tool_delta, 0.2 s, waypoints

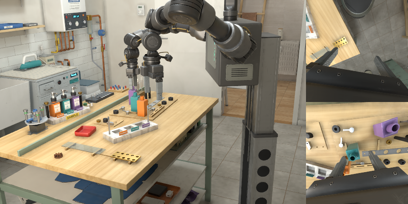R -142 539 2046, 0 100 0, 28 0 96, 68. L -12 374 1292, 0 100 0, 40 0 -91, 110. Base. Camera 709, -1 30 95, 100 3 0

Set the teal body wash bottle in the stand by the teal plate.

R481479502500500503500 L500500500 B500500500
